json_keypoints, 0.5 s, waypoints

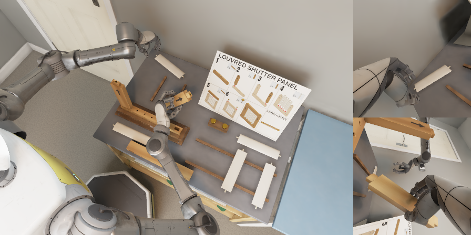R 610 -82 193, 95 -10 -29, 23 84 48, 40, tips 14 22 134, 25 78 136, 6 78 135, -11 47 60. L 773 204 150, 1 1 -100, -100 7 -1, 41, tips 14 -22 134, 26 -80 135, 6 -79 135, -11 -43 71. Base. Camera 235 -406 1100, 31 27 -91, 62 -78 -2
{"right": {"points": [495.7, -70.5, 227.3, 603.1, -107.2, 178.3, 616.9, -56.8, 207.2], "thumb": [13.8, 21.8, 134.2], "index": [25.3, 77.8, 135.5], "middle": [6.4, 77.7, 135.1], "ring": [-11.0, 47.0, 60.3]}, "left": {"points": [772.2, 202.7, 270.1, 742.7, 206.3, 149.9, 804.0, 202.1, 150.4], "thumb": [13.9, -22.1, 133.9], "index": [25.5, -80.1, 135.2], "middle": [6.4, -79.4, 134.9], "ring": [-11.1, -43.3, 71.3]}, "base": [0.0, 0.0, 0.000]}

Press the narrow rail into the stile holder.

{"right": {"points": [436.4, -145.9, 220.1, 558.3, -150.1, 214.8, 551.8, -106.1, 219.6], "thumb": [16.9, 59.9, 121.1], "index": [23.9, 58.2, 130.5], "middle": [5.8, 59.3, 128.9]}, "left": {"points": [833.0, 155.1, 178.7, 807.5, 157.8, 57.5, 869.3, 151.9, 60.3], "thumb": [14.2, -21.5, 133.8], "index": [25.5, -80.0, 135.2], "middle": [6.4, -80.0, 134.8], "ring": [-11.1, -43.3, 70.8]}}
